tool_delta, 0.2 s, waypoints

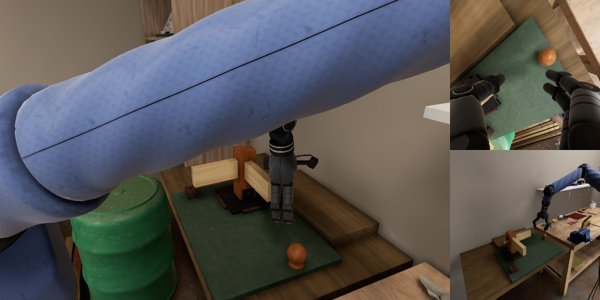R 160 445 684, 13 98 14, -29 18 -94, 77, tips 0 -50 177, 15 49 178, -15 49 178. Base. Camera 606, -1 38 93, 100 2 0

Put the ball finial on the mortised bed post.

R524534522488494480501t500500500i500500500m500500500 B500500500
